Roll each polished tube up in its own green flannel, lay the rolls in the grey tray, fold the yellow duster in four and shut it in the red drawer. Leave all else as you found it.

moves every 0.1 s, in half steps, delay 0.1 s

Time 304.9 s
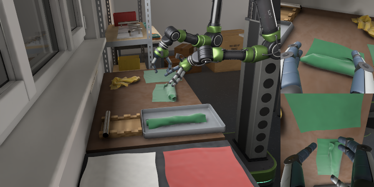C523 R529620620500600500600500500056t500463645i512536646m488536647e620586660 L535617572418557495495502600126t500575645i512426646m488426646e668579551

L509536532491524542500
L509542530495522544500
L507542526497520542500
L505540522499518538500
L503530518501514530500
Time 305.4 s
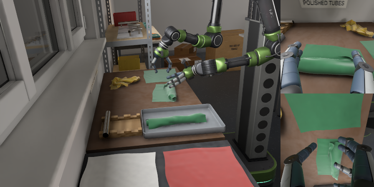C523 R529620620500600500600500500056t500463645i512536646m488536647e620586660 L536624578406532507510508599126t500575645i512426646m488426646e668579551

L504522512501510522500
hold
L502506504
hold
hold
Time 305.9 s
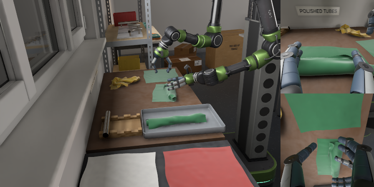C523 R529620620500600500600500500056t500463645i512536646m488536647e620586660 L536628580403521512514508599126t500575645i512426646m488426646e666580551

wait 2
L502500500
L502502500
L502504500
L502506500
L502506500
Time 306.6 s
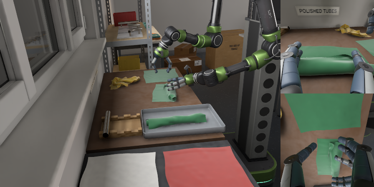C523 R529620620500600500600500500056t500463645i512536646m488536647e620586660 L536629580403521512514509599126t500575645i512426646m488426646e666580551

L502506500
L502506500
L502508500
L502508500
L502508500
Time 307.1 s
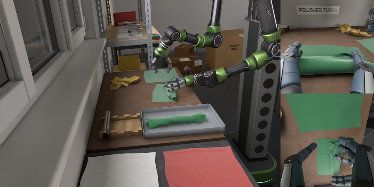C523 R529620620500600500600500500056t500463645i512536646m488536647e620586660 L536630580403521512514509599126t500575645i512426646m488426646e665580551

L502506502
L502506502
L502506502
L502508500
L502508500
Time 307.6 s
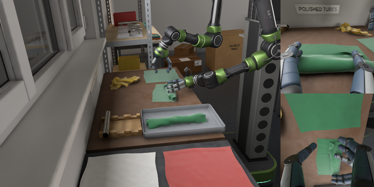C523 R529620620500600500600500500056t500463645i512536646m488536647e620586660 L536632580403521512514509599126t500575645i512426646m488426646e665580551

L502508500
hold
L502498500
L502498500
hold
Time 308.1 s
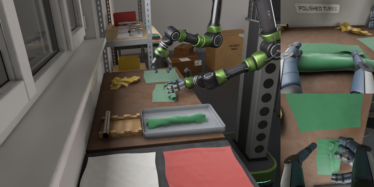C523 R529620620500600500600500500056t500463645i512536646m488536647e620586660 L536632580403521512514508599126t500575645i512426646m488426646e665580551

hold
Lt500500501
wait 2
L498500500
L492502502
L486504502
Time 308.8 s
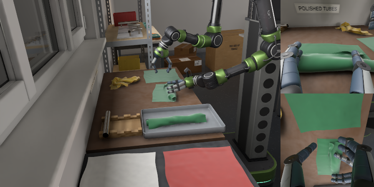C523 R530620620500600500600500500056t500463645i512536646m488536647e620586660 L536632580403521512514508599126t500575646i512426646m488426646e664580551

L482504501
L482504501
L482502501
L482502503
L482502503
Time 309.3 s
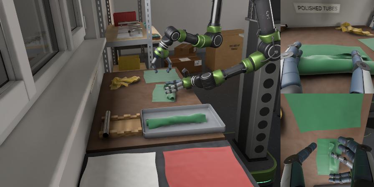C523 R529620620500600500600500500056t500463645i512536646m488536647e620586660 L532632581403521512514508599126t500575646i512426646m488426646e661582552

L480502503
L482502503t500499499
L482502503
L482502503
L482500501m500500501
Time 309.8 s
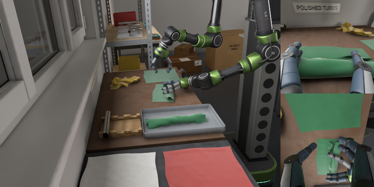C523 R529620620500600500600500500056t500463645i512536646m488536647e620586660 L528633581403521512514509599126t500574645i512426646m488426646e657583552

L482500501t500501500
L482500501
L480500503t500501500
L480500503
L482502503
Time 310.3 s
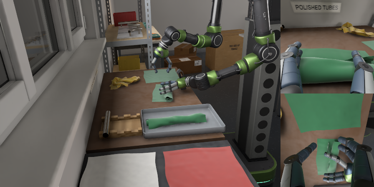C523 R529620620500600500600500500056t500463645i512536646m488536647e620586660 L524633582403521512514509599126t500575645i512426646m488426647e654584552

L482502503
L482502503
L484502503m500500499
hold
Lm500500499
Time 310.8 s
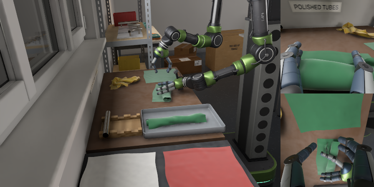C523 R530620620500600500600500500056t500463645i512536646m488536647e620586660 L520634582403521512514509599126t500575645i512426646m488426647e650584552

hold
L502500500
hold
hold
hold
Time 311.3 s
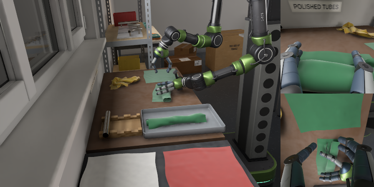C523 R530620620500600500600500500056t500463645i512536646m488536647e620586660 L520634582403521512514509599126t500575645i512426646m488426646e650584552

hold
hold
Lt500500501
L500500500m500500501
L494500500t500499501
L488502502t500499500
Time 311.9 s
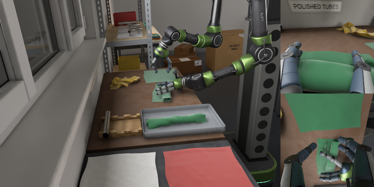C523 R529620620500600500600500500056t500463645i512536646m488536647e620586660 L520634582403521512514509599126t500576646i512426646m488425646e650585552

L482502501
L480502503
L478502503
L480500503m500501500
L478500503
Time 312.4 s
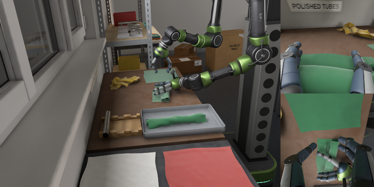C523 R529620620500600500600500500056t500463645i512536646m488536647e620586660 L516634583403521512514509599126t500575646i512426646m488426647e646585552

L478502503m500501500
L478502503
L478500503
L478500503
L480500503
